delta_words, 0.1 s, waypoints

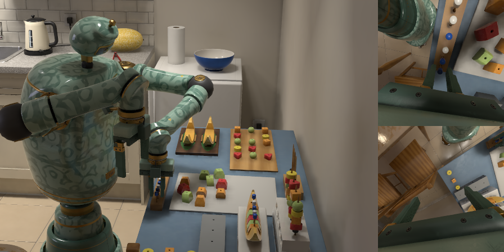R -140 591 1235, 0 100 0, 41 0 91, 110. L -102 861 1569, -1 100 0, 100 1 -8, 25. Base. Camera 1721, 0 37 93, 100 -1 0

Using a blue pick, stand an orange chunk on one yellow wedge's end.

R right 0 tipaway 0 L right 0 close 16 B500500500
